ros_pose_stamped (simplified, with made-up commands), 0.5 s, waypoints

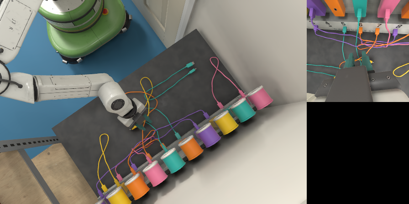R 846 -62 110, 53 14 -84, 26 -97 0, 26. Base. Camera 876 -49 1124, -8 6 -100, 58 81 0
pose: {position: {x: 0.8460, y: -0.0622, z: 0.1097}, orientation: {x: -0.950, y: -0.125, z: -0.283, w: 0.036}}
gripper: {position: 0.0257}
base: {forward: 0.0000, left: 0.0000, turn_left: 0.000}

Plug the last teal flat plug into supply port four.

pose: {position: {x: 0.7813, y: 0.0767, z: 0.0787}, orientation: {x: -0.870, y: -0.389, z: -0.278, w: 0.125}}
base: {forward: 0.0001, left: 0.0000, turn_left: 0.000}
